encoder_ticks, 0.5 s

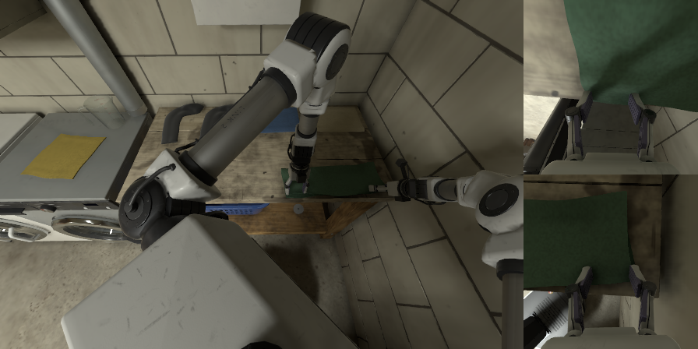R joints 102 -12 66 63 -23 -94, 715 -52 882, 32 38 -87, 76 -64 0, 60. L joints 116 -3 110 40 -19 13, 457 194 881, -16 -18 -97, 76 -65 0, 60. Torso joints 751. Camera 107 49 1550, 39 38 -84, 70 -72 0
3209,1908,2800,2763,1790,981,60,3372,2015,3298,2501,1831,2197,60,751

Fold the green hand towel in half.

3232,1915,2803,2709,1772,1034,60,3400,2017,3317,2483,1822,2213,60,752
